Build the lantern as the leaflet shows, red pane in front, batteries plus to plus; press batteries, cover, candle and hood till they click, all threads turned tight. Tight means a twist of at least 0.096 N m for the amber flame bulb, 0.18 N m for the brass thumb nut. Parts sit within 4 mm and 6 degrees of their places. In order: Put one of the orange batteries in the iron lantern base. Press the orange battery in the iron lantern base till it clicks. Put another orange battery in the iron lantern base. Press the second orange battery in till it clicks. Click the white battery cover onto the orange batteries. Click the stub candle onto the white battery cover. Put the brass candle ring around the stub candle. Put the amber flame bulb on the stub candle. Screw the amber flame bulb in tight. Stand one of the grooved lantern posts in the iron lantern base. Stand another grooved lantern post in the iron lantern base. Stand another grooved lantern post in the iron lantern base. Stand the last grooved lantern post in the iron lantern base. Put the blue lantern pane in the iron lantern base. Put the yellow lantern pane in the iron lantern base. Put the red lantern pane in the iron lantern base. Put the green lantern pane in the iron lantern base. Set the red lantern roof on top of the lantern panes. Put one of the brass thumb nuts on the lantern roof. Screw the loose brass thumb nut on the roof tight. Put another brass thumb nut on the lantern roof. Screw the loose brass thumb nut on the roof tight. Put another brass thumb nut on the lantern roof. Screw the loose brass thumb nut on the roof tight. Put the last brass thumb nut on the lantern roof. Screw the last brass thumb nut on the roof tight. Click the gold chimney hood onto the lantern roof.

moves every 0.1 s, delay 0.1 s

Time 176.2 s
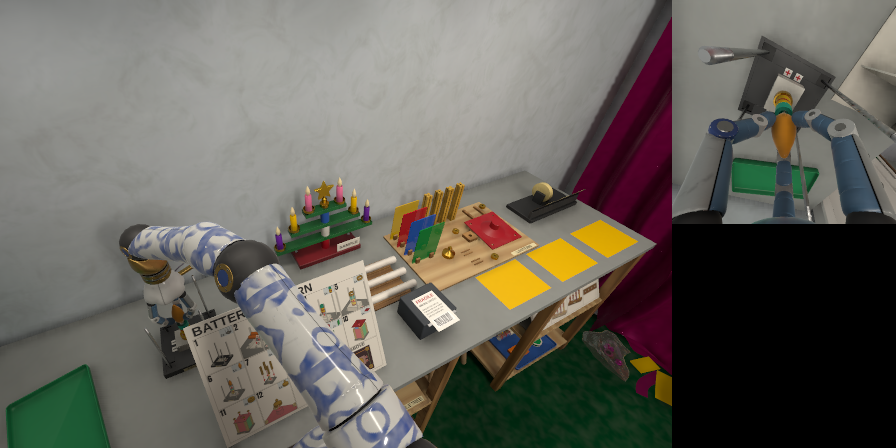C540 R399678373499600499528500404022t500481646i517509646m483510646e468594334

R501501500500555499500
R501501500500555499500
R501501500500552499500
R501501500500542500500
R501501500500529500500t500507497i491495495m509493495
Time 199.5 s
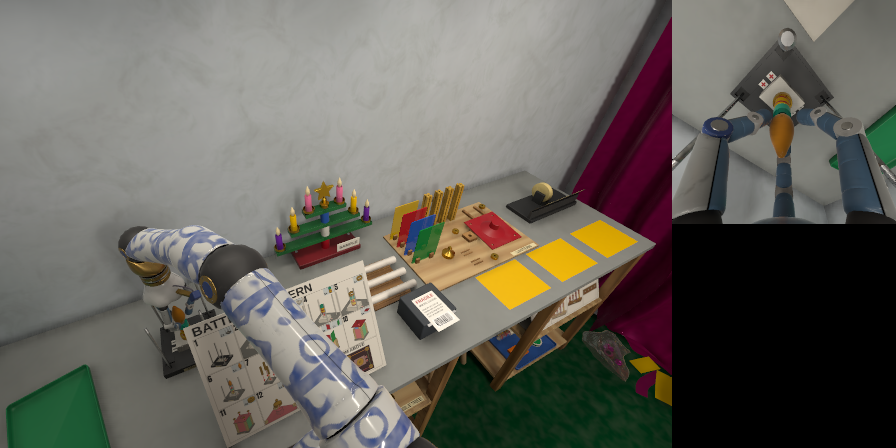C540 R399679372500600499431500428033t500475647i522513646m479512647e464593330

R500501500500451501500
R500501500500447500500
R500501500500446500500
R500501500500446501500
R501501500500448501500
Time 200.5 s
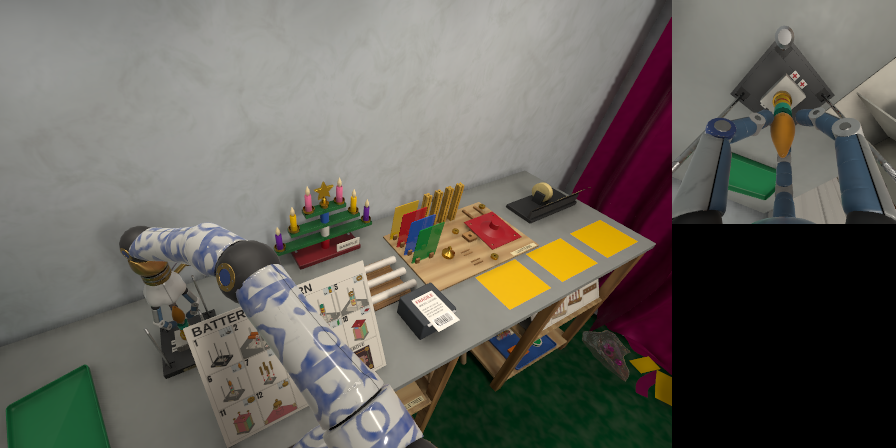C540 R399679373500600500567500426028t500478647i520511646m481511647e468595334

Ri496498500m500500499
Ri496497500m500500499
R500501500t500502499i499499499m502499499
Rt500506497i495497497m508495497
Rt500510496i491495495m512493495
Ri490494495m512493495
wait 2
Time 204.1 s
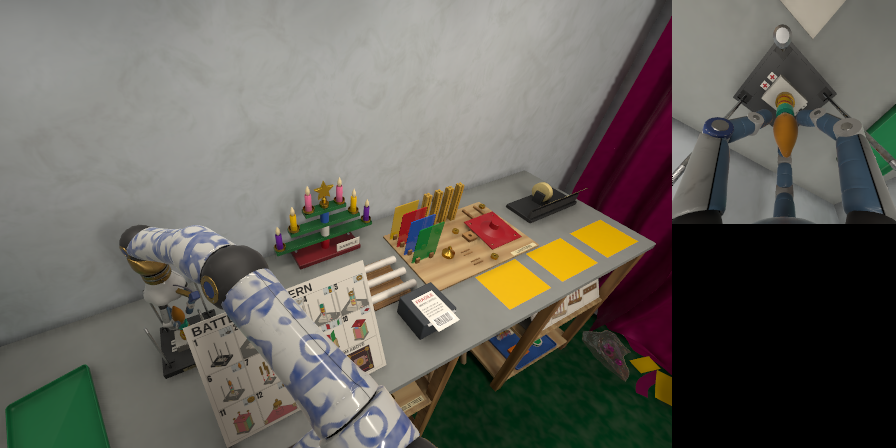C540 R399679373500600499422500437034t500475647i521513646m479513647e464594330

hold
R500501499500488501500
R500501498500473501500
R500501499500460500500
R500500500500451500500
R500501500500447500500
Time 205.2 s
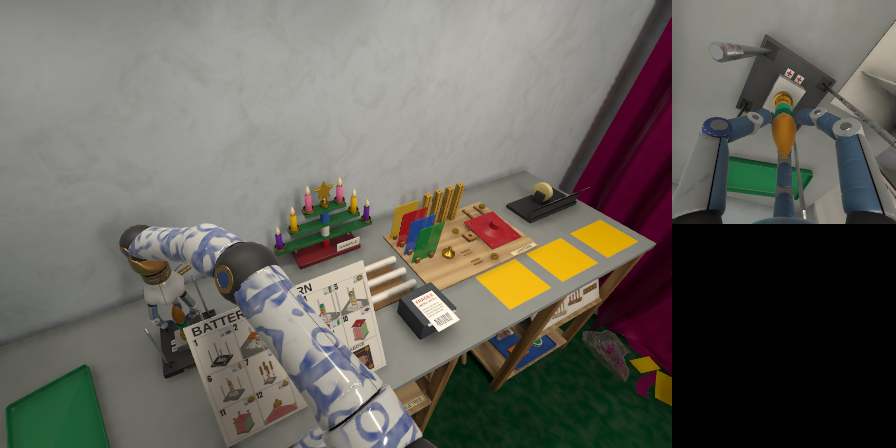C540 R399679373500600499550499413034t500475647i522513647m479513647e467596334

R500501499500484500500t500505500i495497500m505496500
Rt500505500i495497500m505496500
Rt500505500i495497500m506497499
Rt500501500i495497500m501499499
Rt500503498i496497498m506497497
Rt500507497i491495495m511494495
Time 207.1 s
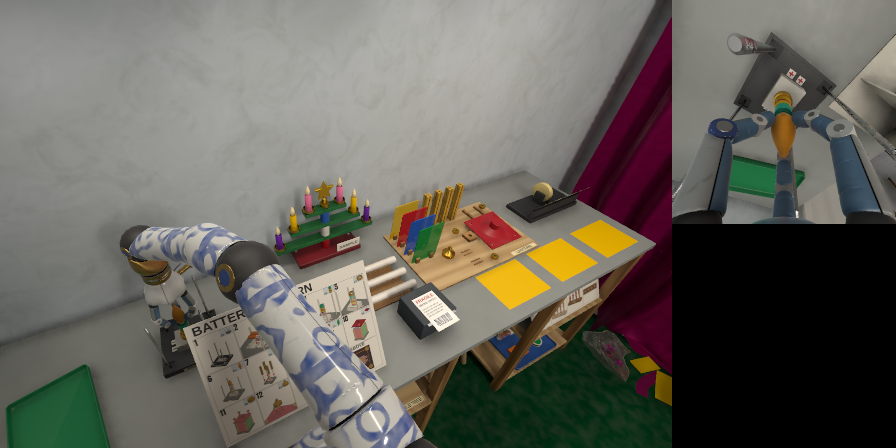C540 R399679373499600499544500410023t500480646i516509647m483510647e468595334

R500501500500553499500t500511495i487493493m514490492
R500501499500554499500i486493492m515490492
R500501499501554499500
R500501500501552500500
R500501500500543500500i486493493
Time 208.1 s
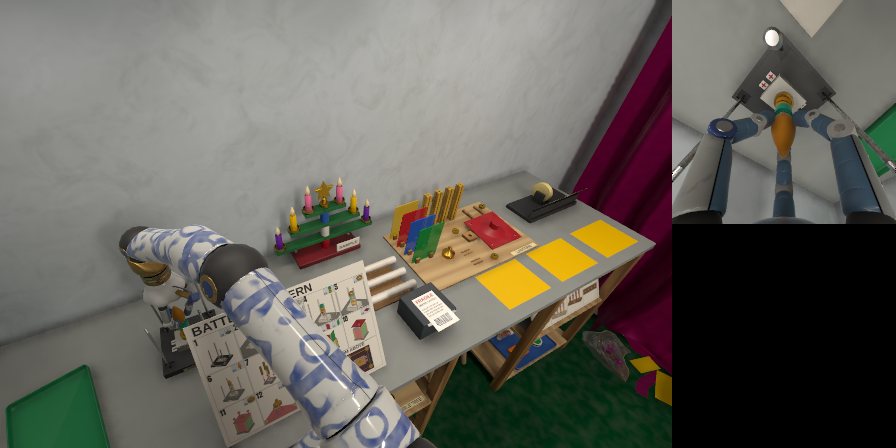C540 R399679373499600500422499438025t500479647i517510647m482511648e464592330

Rt500498500i502501500m498501500
Rt500496500i503502500m497502500
Rt500498500
hold
Ri502501500
Ri501501500
Rt500499500m500500499
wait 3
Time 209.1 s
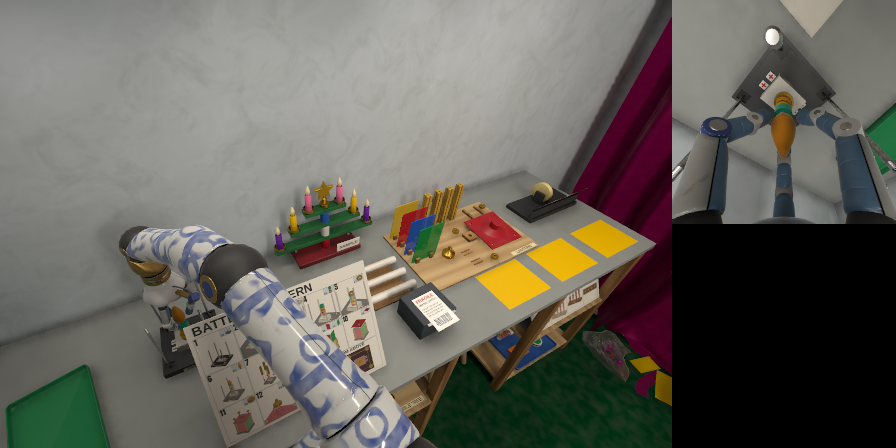C540 R399679373499600500422499437034t500475646i521513647m478512646e464593330

R501501500500487500500
R501501500500473500500
R501501500500460500500
R501501500500451500500
R501501501499447500500
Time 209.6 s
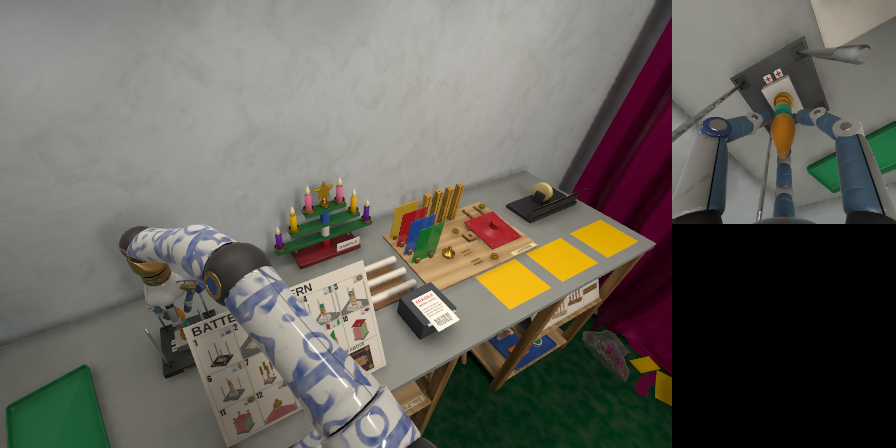C540 R399679373500600500457500410034t500475646i521513647m478513646e465593331

R500501501499446500500
R500501501500446501500
R501501500500447501500
R501501500500458500500
R500501501500471500500t500502500i498498500m502499500
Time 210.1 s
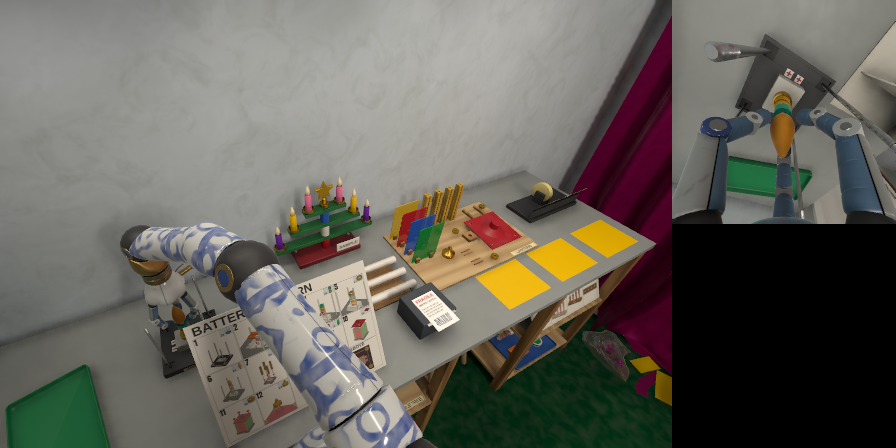C540 R400679373500600499551500414034t500475646i521513647m478513646e467595334

R500501500500484500500t500504500i496497500m504498500
Rt500504500i496497500
R500501500t500504500i495497500m504498500
Rt500499500i495498500m499500500
Rt500499500i495498500m499500500
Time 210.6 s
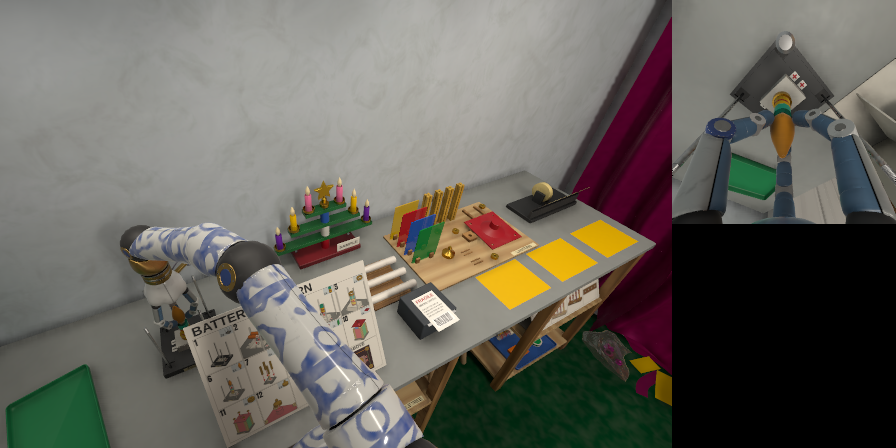C540 R400679373500600499567500425026t500478647i516509647m481511647e468596334

Rt500502500i497499499m503498499
Rt500507498i493496496m509495497
Rm510495496
Rt500507497i491495495m510494496
Rt500507497m510494495
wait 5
R500501499500508500500t500508497i490494495m511493495
R500501499500516500500i489494494m512493494
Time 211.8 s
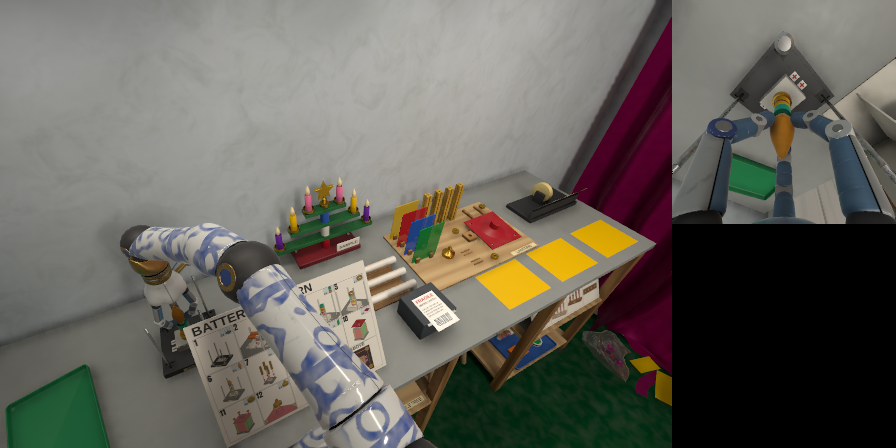C540 R400679373500600499566500425023t500480646i515509646m482511646e468596334

R499501499500521500500
R500501500500523500500t500509496m511493495
R500501500500522500500
R500501500500520500500i488495494
R500501500500519500500
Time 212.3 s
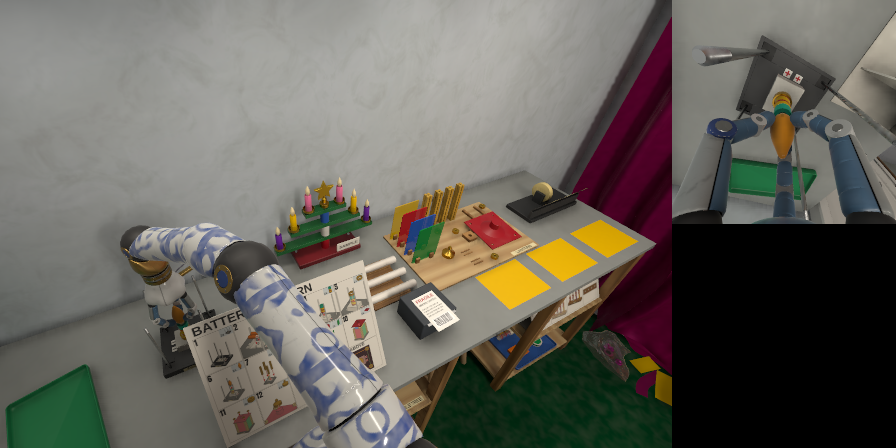C540 R400679373500600499532499405022t500480646i515508646m483511646e467595333

R500501499500519500500m511492495
R500501500501519500500
R499501500500519500500
R499501500500519500500
R500501500500520499500i487495494m511491494
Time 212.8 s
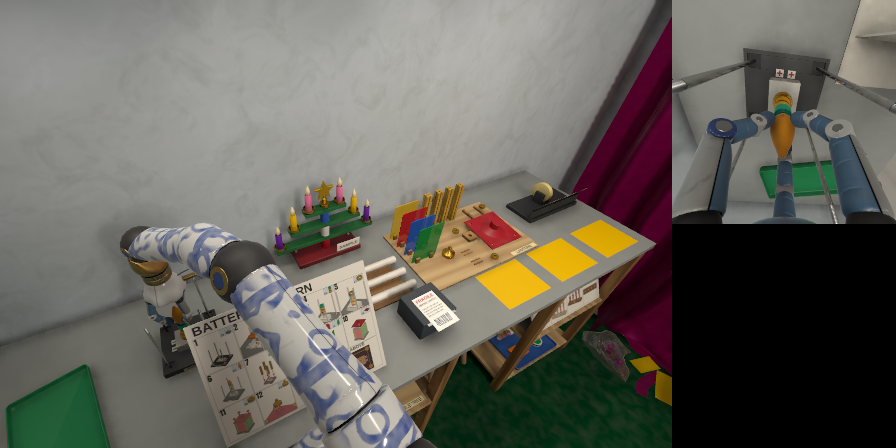C540 R399679373499600499500499400022t500480646i515508646m483511646e466594332

R500500500500520500500t500510496i485495493m512490493
R500501500500519500500t500509496i486496493m510490494
R500501500500519500500
R500500500500518500500t500510495i484496492m511489493e500499500
R500501500500496500500t501511495i483496492m512488493
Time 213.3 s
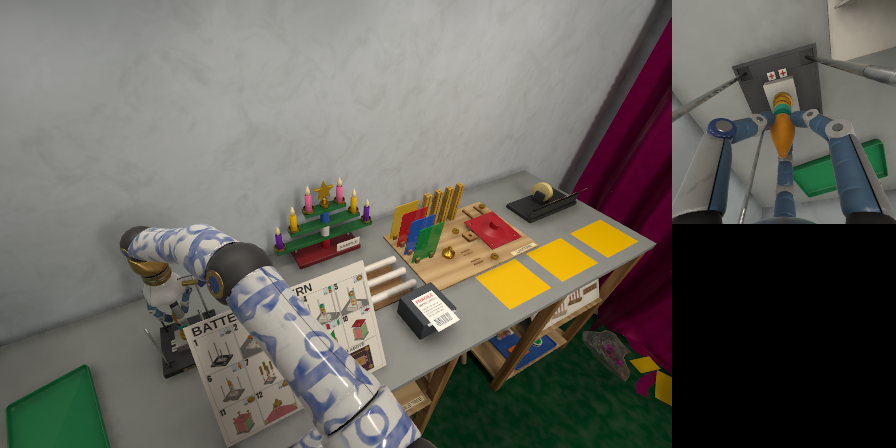C540 R399679373499600499462499408022t500480646i516507646m484512646e466593331

hold
hold
hold
hold
R500501500500504500500t501508497i488497495m510491495
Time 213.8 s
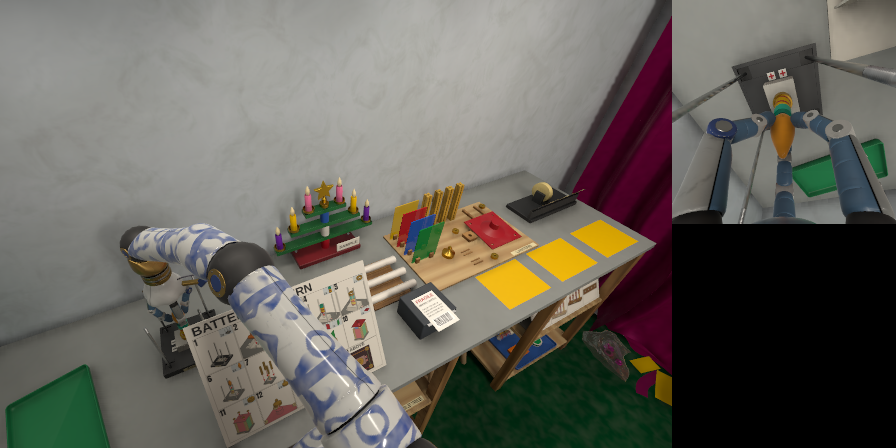C540 R399679373499600499468499405022t500480646i515509646m483511646e466594332

R500501500500507500500t501508497
R500502500500505500500t501508497
Rt501509496i485496493m511489493
Rt501511495i484496492m512488492
Rt501512495i482495491m514487491
Rt501512495
Rt501512495
R500501500500501500500t501512495
R500501500500505500500
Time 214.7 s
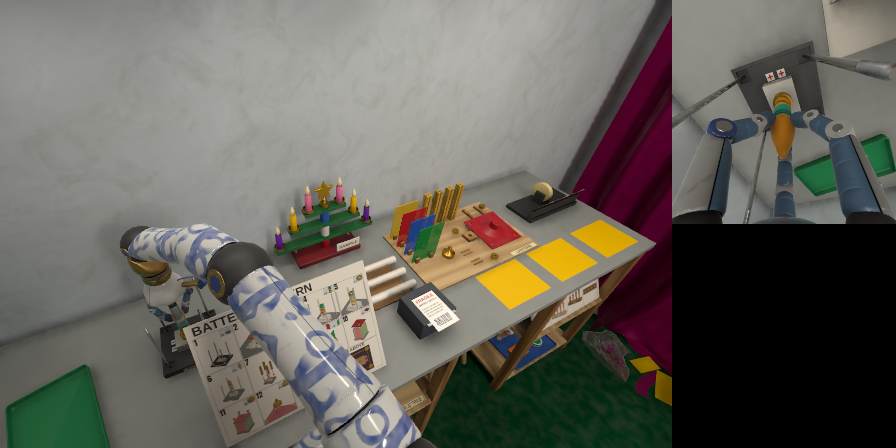C540 R399679373499600499463499407022t500480646i515508646m483511646e466593332

R500501500500508500500
hold
hold
Rt501512495i482496492m513486492
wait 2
Rt501506497i490498496m507492496
Rt500500499i499500500m501500500
Rt500499500i501500500m499500500
Rt500499500i501501500m499501500
R500502500t500498500i501502499m498501499
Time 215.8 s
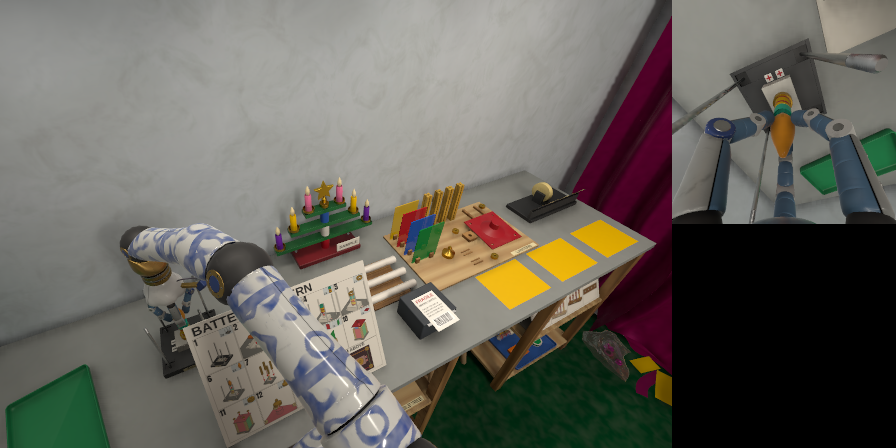C540 R399679373499600499456499410025t500479646i517508647m482513647e466593331

Rt500497500i502502500m498501500
Rt500496500i503502500m497501500
Rt500498500i503502500
Ri504503500m498500500
Rm499499500
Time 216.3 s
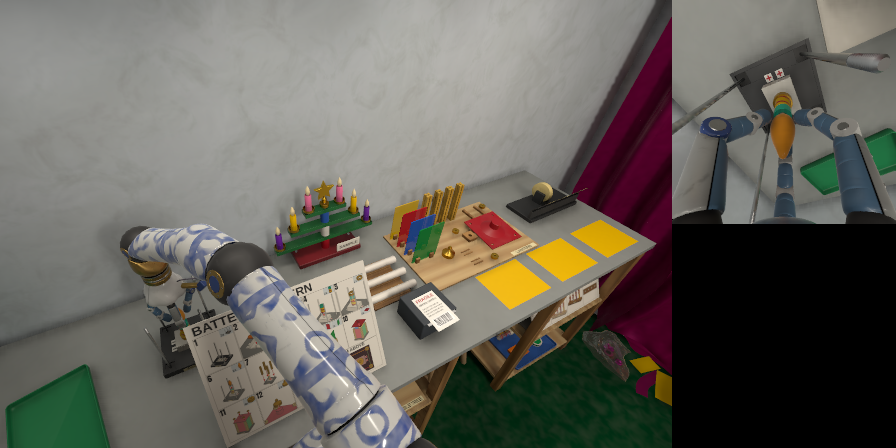C540 R399679372499600499456499410032t500475646i520511646m479514646e466593331

R500493500m499499500
R500480500
R503467502501501500500t500499500
R509458506501503500500
R519462514501505501500
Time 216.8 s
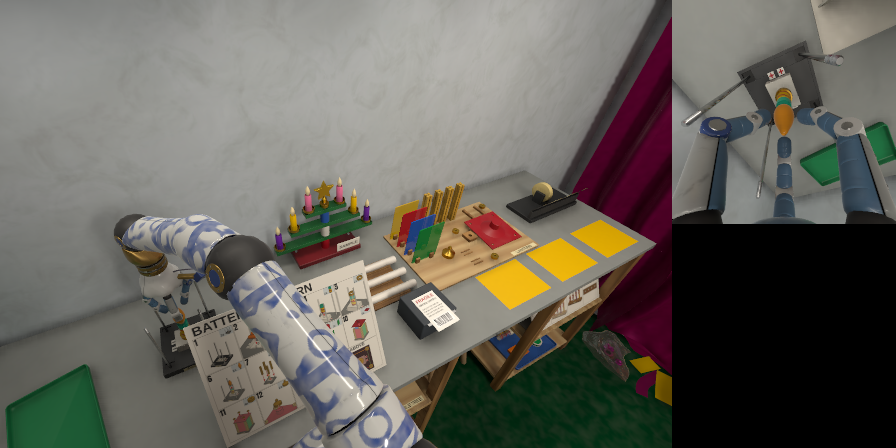C540 R400669373499600500455500411035t500475646i523513647m478513646e467589330

R532478524501507502500
R541491531502510502500
R545497533502511502500
R545498532503511502500
R544499532503511502500
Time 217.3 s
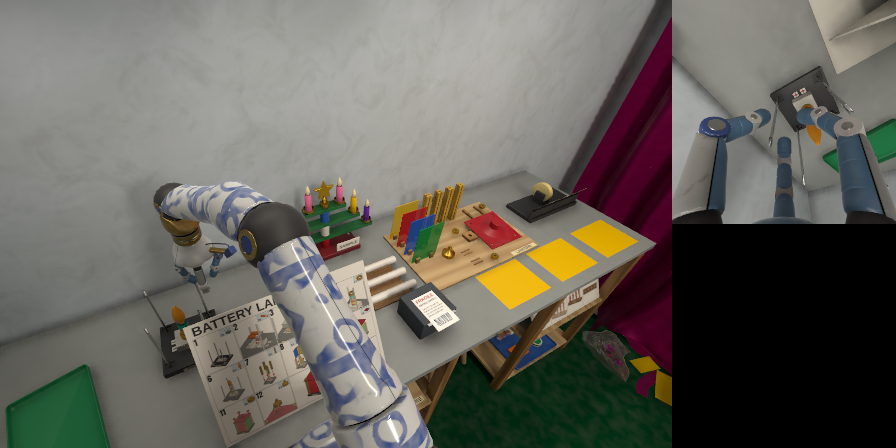C540 R421660389495600505440501420035t500474646i523513647m478513646e483575334

R544499533502511502500
R544499533502510502500
R544499533503510502500
R544499532503511503500
R543499532503511503500
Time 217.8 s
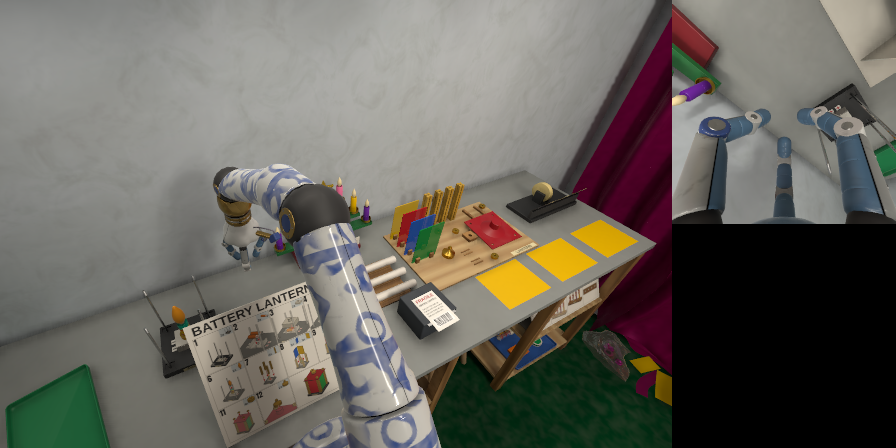C540 R442659406493599510426501432035t500474646i523513647m478513646e493572338

R543499533503511502500
R544499533503511502500
R544499533503511502500
R538499528503509502500
R527500520502507502500
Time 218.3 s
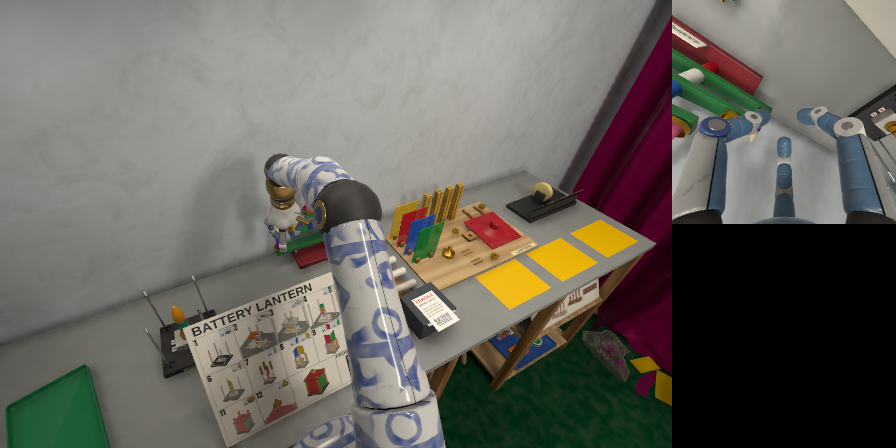C540 R465658423491598517414501449035t500474646i523513647m478513646e505573342

R515500512
R506501505501501500500
hold
hold
hold
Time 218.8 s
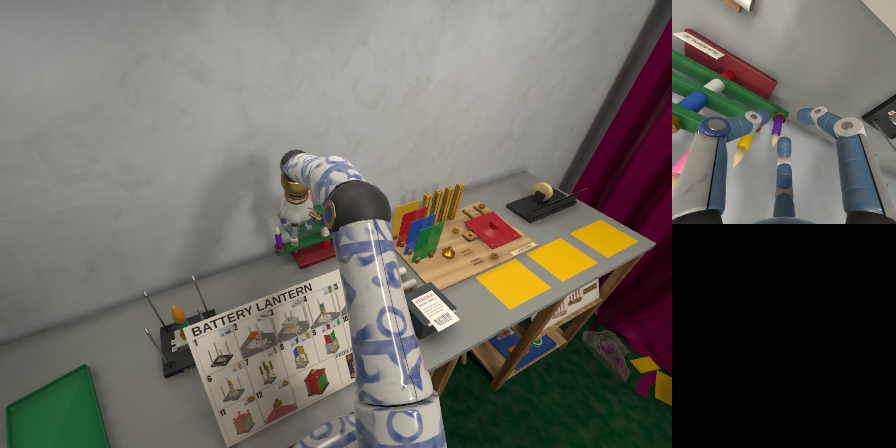C540 R471657428490598519412500453035t500474646i523513647m478513646e508575344

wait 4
B500499500
R500501499 B500496500
B500491500
B500485500
B500480500
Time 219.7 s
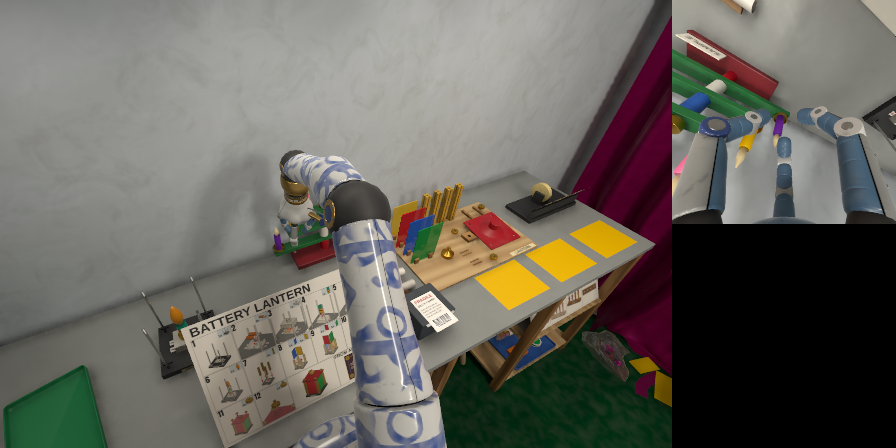C540 R471657428490598519412500453035t500474646i523513647m478513646e509575344

B500475499
R500501500 B500471499
B499467500
B499462500
B500458499
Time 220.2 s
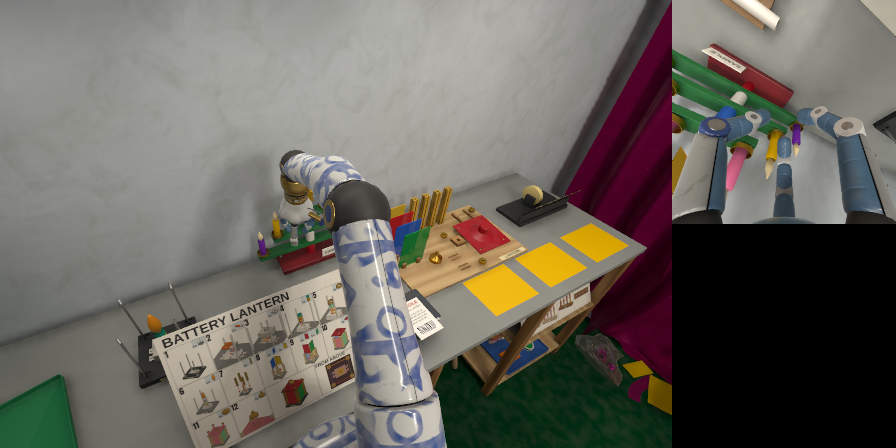C540 R471657428490598519412500453035t500474646i523513647m478513646e508575344

B500454499
B499451499
B499448499
B500445499
B500442500
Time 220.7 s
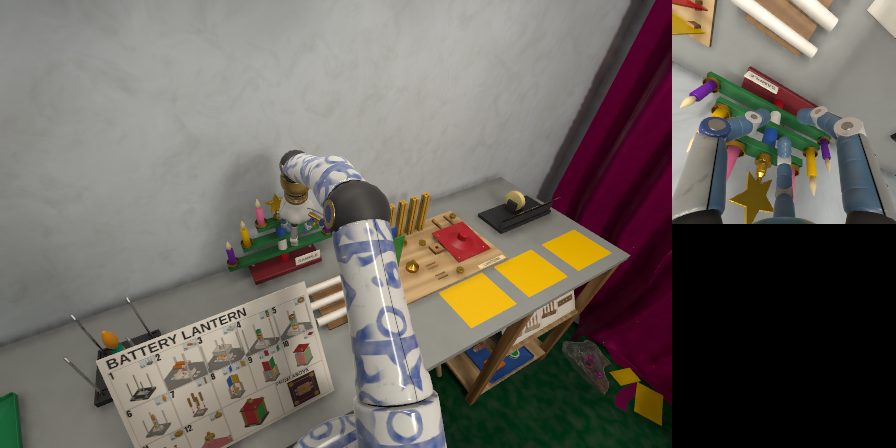C540 R471657428490598519412500453035t500474646i523513647m478513646e508575344

B499441499
B499440499
B500438499
B500437499
B499437499
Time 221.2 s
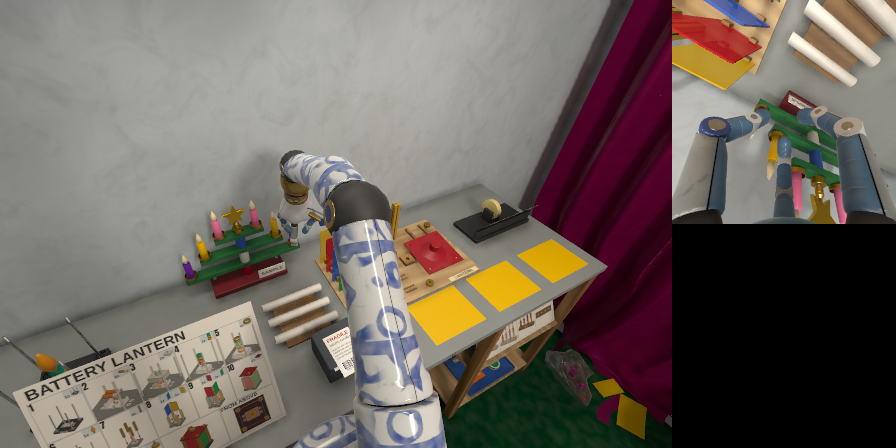C540 R471657428490598519412500453035t500474646i523513647m478513646e508575344

B499438499
B499438499
B500439499
B500441499
B499442499
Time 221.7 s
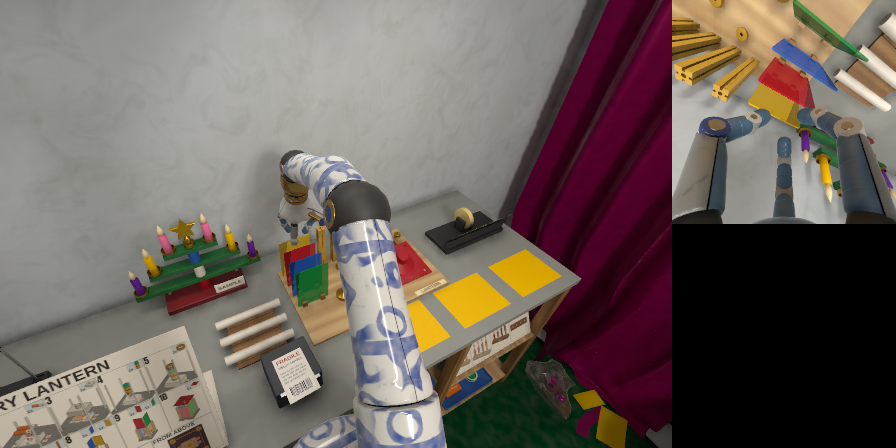C540 R471657428490598519412500453035t500474646i523513647m478513646e508575344

B499445499
B500447499
B500450499
B500454500
B499458500
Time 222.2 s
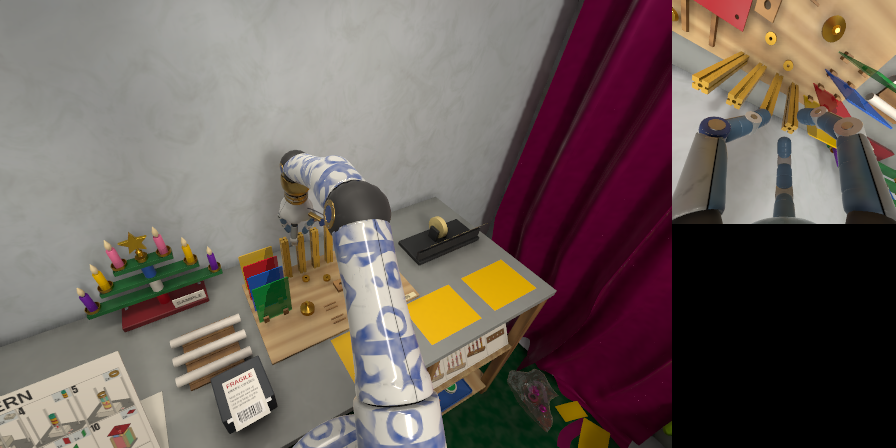C540 R471657428490598519412500452035t500474646i523513647m478513646e508575344

B499461499
B500465499
B500470500
B500475500
B500480499
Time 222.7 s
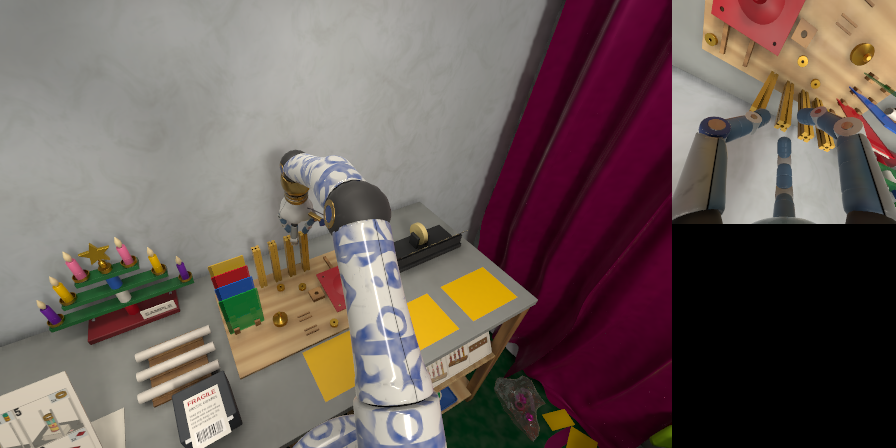C540 R471657428490598519412500453035t500474646i523513647m478513646e508575344

B500484499
B500489500
B500495500
hold
hold
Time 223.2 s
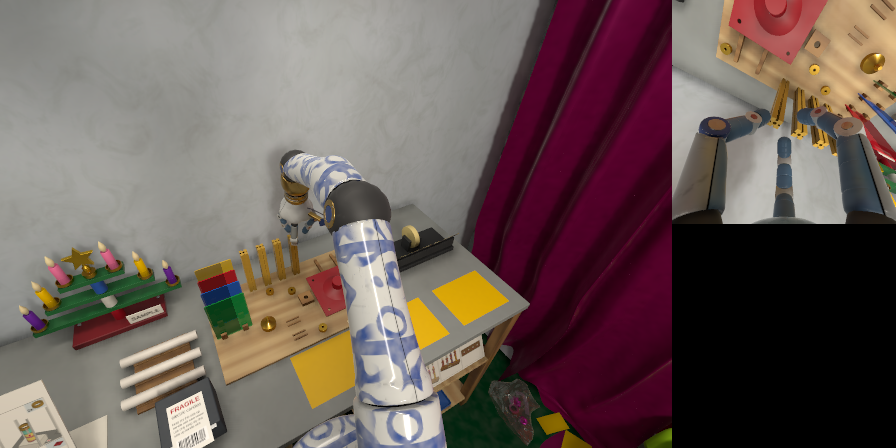C540 R471657428490598519412500453035t500474646i523513647m478513646e508575344

hold
R500501501
R495501506
R490501513
R486501520
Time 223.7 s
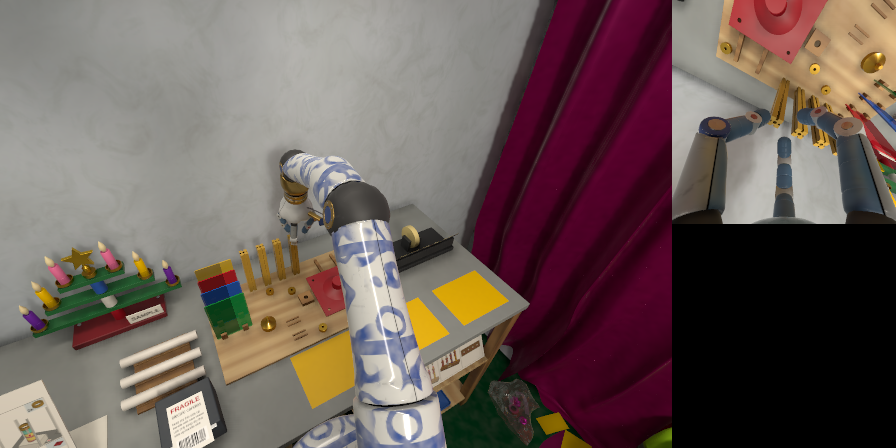C540 R470657429490598519412500453035t500474646i523513647m478513646e507576345

R485502523
R489506516
R495509507
R499507502
hold
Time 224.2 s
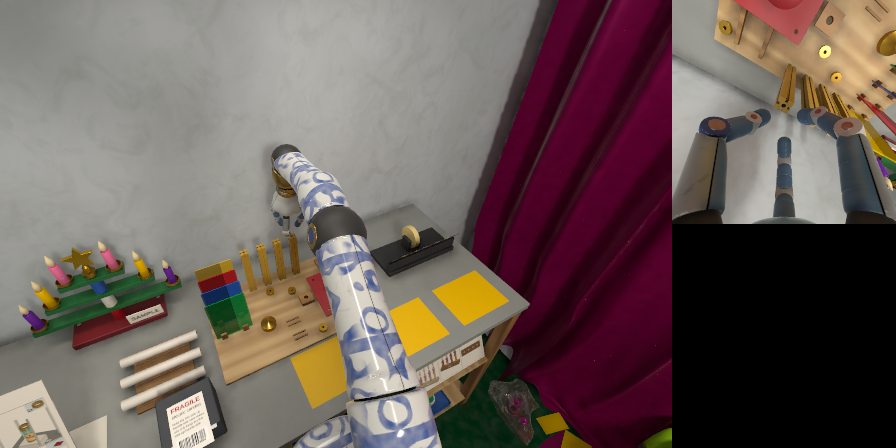C540 R464659437490598518412500453035t500474646i523513647m478513646e501591350

hold
hold
hold
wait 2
R501512499
R502523499
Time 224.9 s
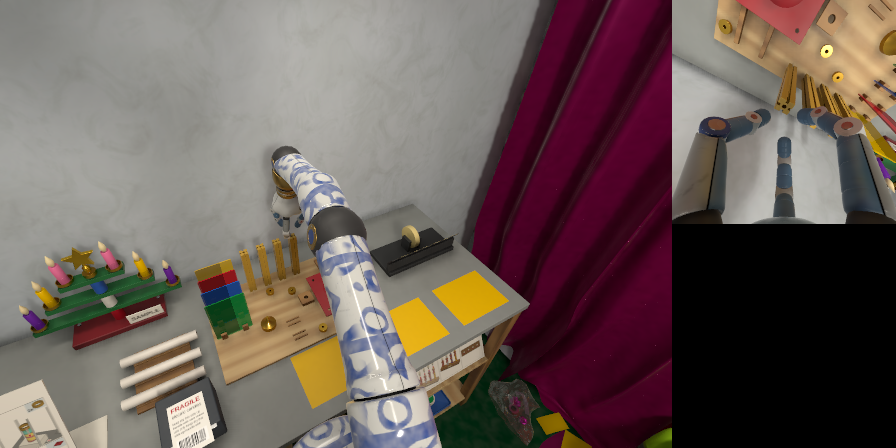C540 R464660437490598519412500453035t500474646i523513647m478513646e501591350

R501527500
R501524499
R500516499
R500510500
hold
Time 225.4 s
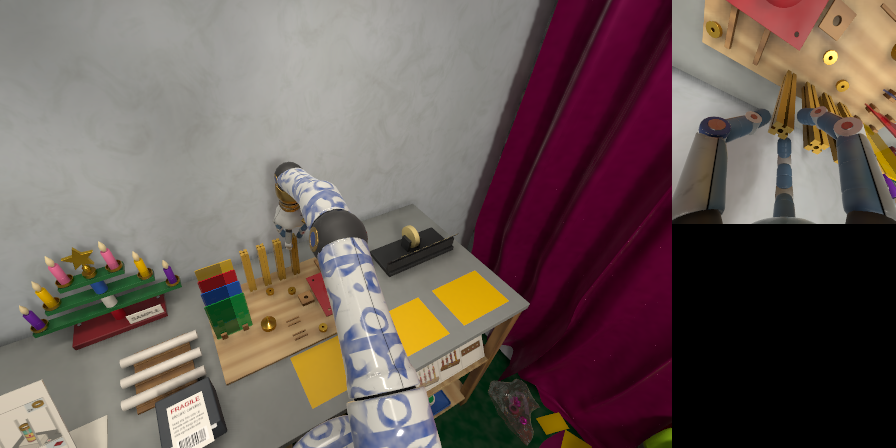C540 R465671437490598519412500453035t500474646i523513647m478513646e502594351

R500502500
Rt500502500i498499500m501499500
Rt500504500i496498500m503497500
Ri496498500
Rt500504500i496498500m504498500
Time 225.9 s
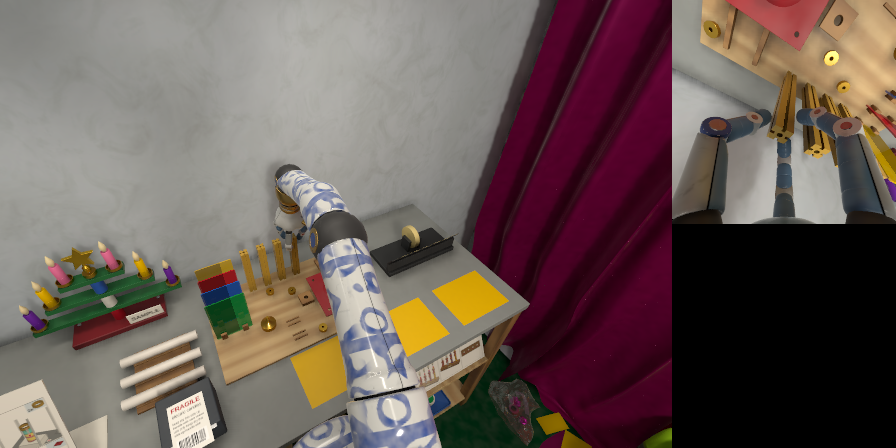C540 R465672437490598519412500453032t500476646i521512647m479512646e502595351

Rt500504500i496498500m504498500
Ri496498500m504498500
Rt500499500i499499499m501500499
Rt500503498i495497497m505497497
Rt500507497i491495495m509495495
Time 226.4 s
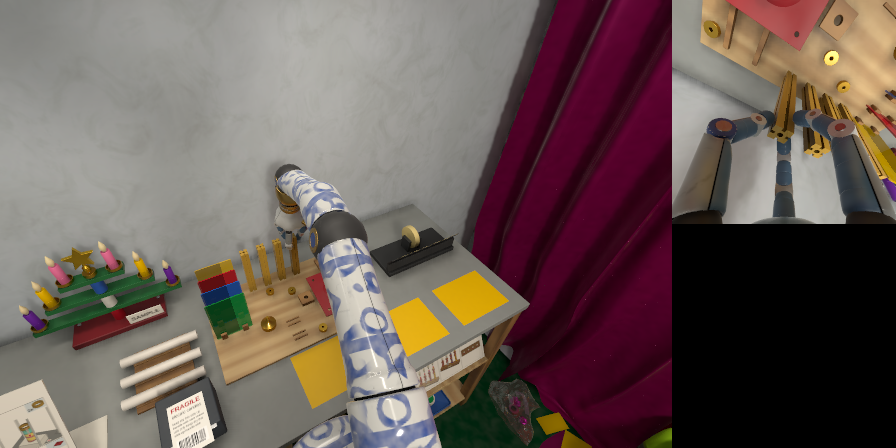C540 R465672437490598519412500453025t500479646i518510647m482510647e502594351

Rt500509497i489494495m510494495
hold
Rt500507497
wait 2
R500495500
R501487498
R504473492
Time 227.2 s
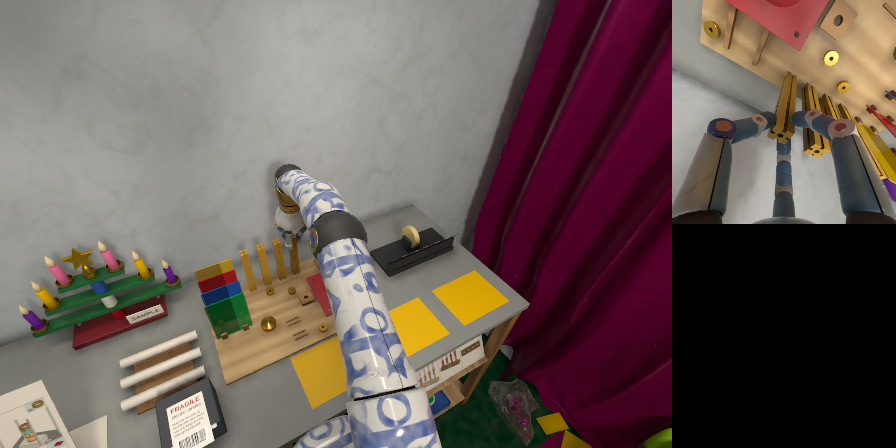C540 R465671437490598519412500453022t500481646i517509646m483509646e502594351

R508461484
R514457474
R517459466
R515460462
R508461460498500499500
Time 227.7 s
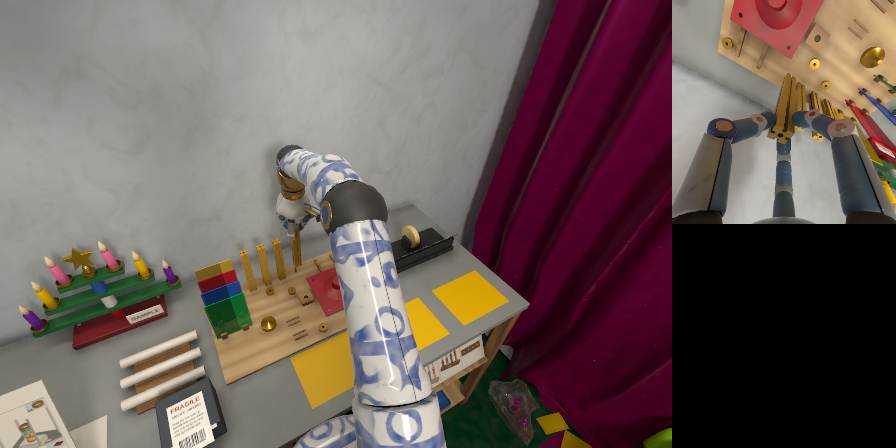C540 R470652427490598520412501453022t500481646i517509646m483509646e508572342

R494466460
R480471460
R468478463
R460483466498501500500
R456485467
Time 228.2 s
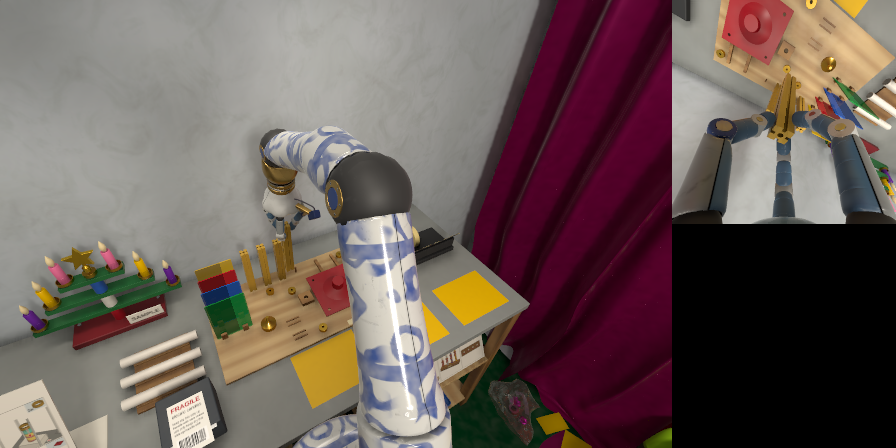C540 R464635406491598519412501453022t500481646i517509646m483509646e509553326

R456486467
R456486467500500499500
R456486468
R455486468499500500500
R456486468
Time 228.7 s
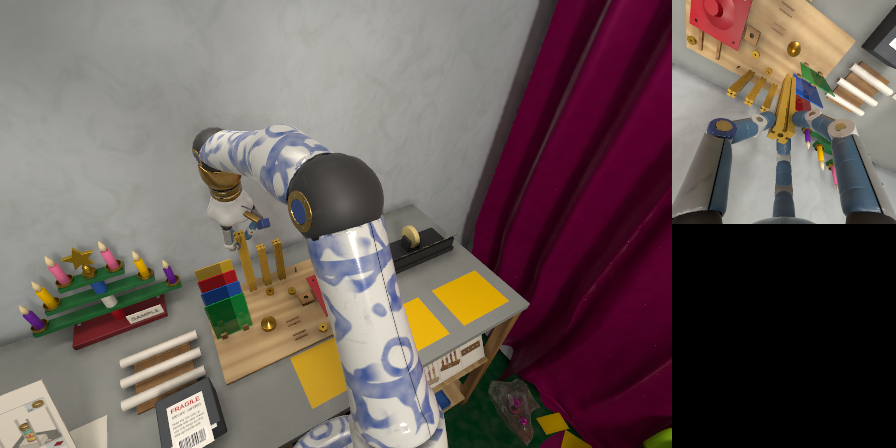C540 R441627388492598518411501454022t500481646i517509646m483509646e500550317

R457487468499501500500
R456487468
R456486468
R456486468
R456487468
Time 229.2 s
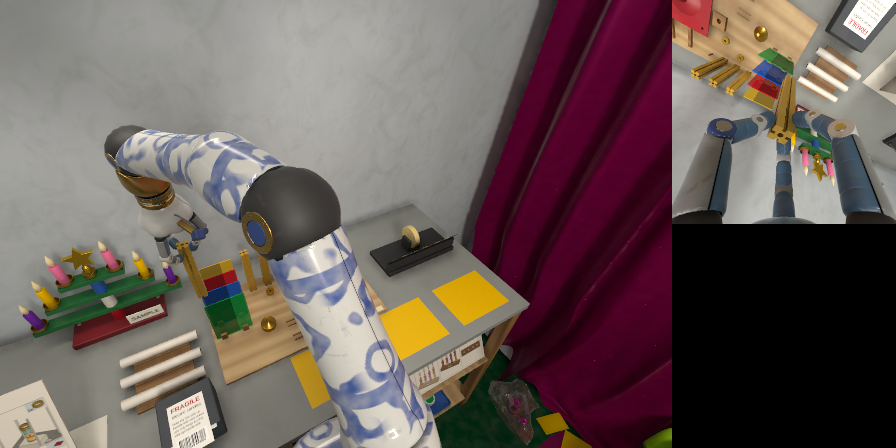C540 R417619371492598517411501454022t500481646i517509646m483509646e489551313

R456487468
R456486468500500500500
R458487469
R467491475500501500500m510496496
R478494484
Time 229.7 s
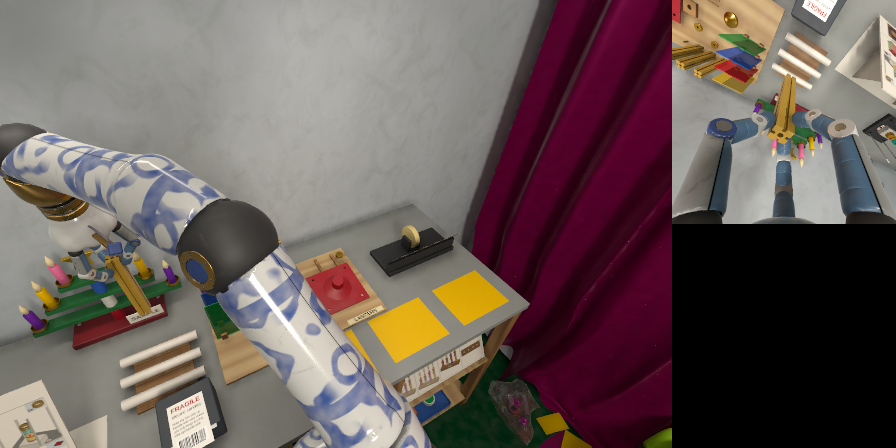C540 R394611353492598517411501455022t500481646i517509646m483509646e472559309

R489497493
R497500498
hold
hold
hold
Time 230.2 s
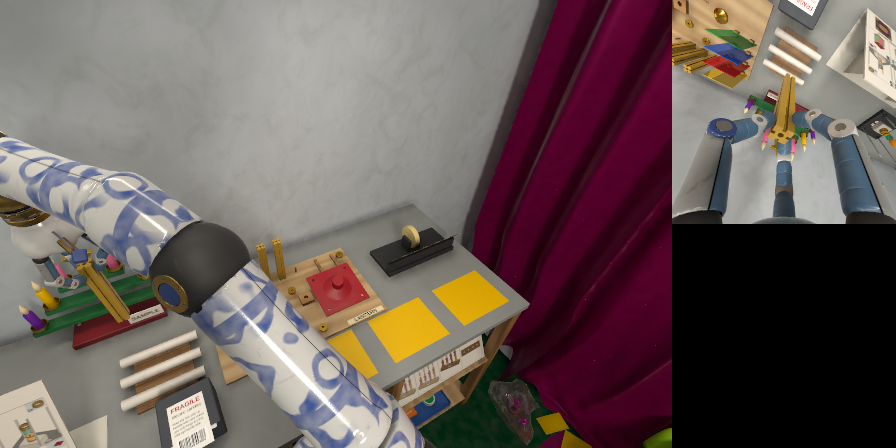C540 R388609349493598517410501456022t500481646i517509646m484510646e467564307

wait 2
B500503500
B500507500
Ri489495495m509495496 B500511500
B500514500
B500518500
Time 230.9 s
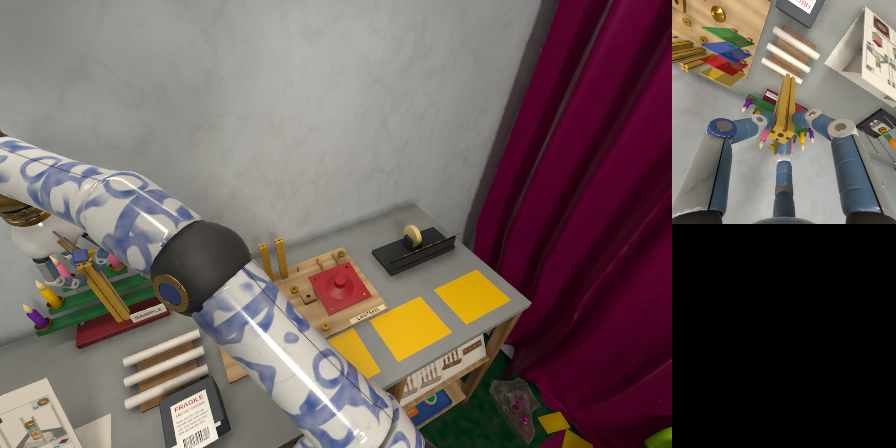C540 R388609349492598517410501455022t500481646i517509646m484510646e467564307

B500522500
B501525500
B501528500
B500531499
R500501499 B500534499
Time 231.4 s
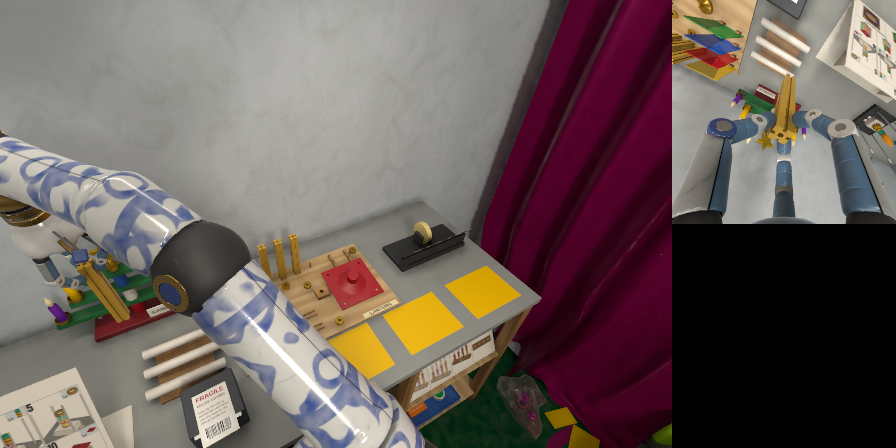C540 R388609349492598517410501455022t500481646i517510646m483510646e467564307

B501537500
B501540500
B500542500
B500545500
B501547500
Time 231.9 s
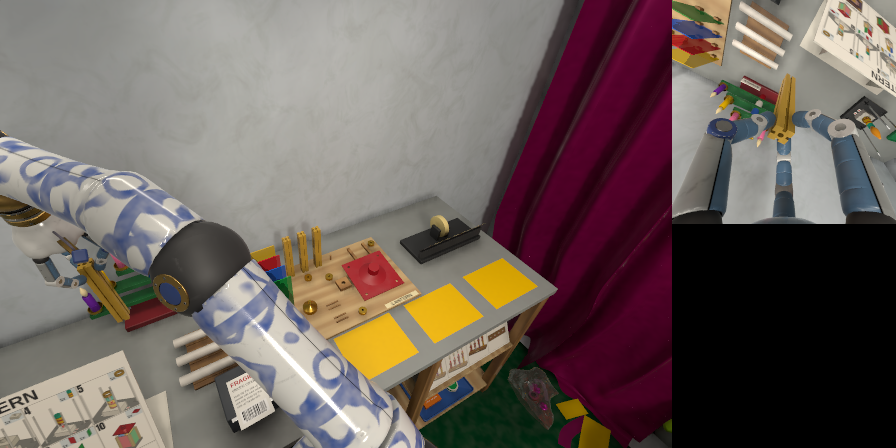C540 R388609349492598517410501455022t500481646i517510646m483510646e467564307

B501548499
B500549499
B500551500
B501552500
B501553499
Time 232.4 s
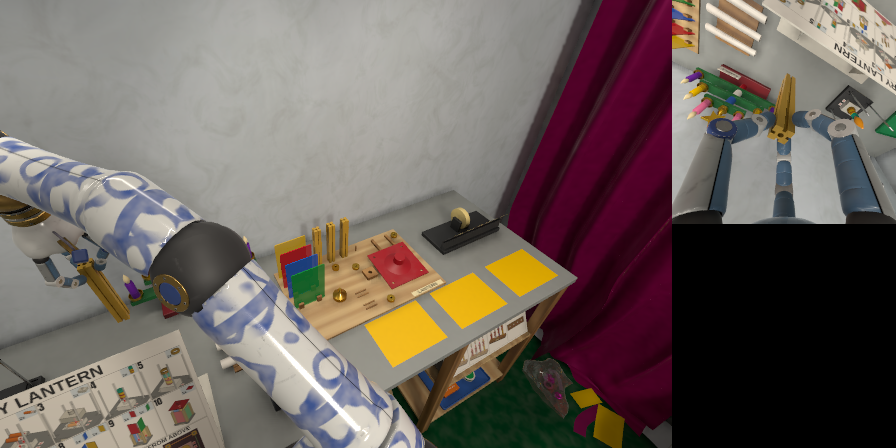C540 R388609349492598517410501455022t500481646i517510646m483510646e466564308

B501554499
B501554500
B500553500
B500553500
B501553499
